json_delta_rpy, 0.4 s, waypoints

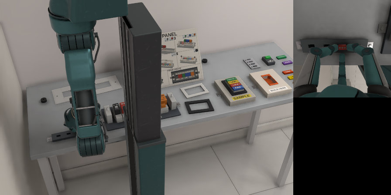R 126 -212 28, 0 -29 -96, -86 48 -14, 24, tips 0 -20 153, 19 11 153, -16 9 152. Base. Camera 139 967 1159, -21 -74 -64, -96 29 -2

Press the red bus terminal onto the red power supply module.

{"arm": {"position": {"x": -0.1, "y": 0.1, "z": 2.3}, "grip": 0.03, "thumb": {"thumb_x": 0.0, "thumb_y": 5.2, "thumb_z": -1.6}, "index": {"index_x": -6.3, "index_y": -4.2, "index_z": -3.0}, "middle": {"middle_x": 3.4, "middle_y": -1.7, "middle_z": -2.0}}, "base": {"forward": -0.2, "left": 0.0, "turn_left": 0.0}}
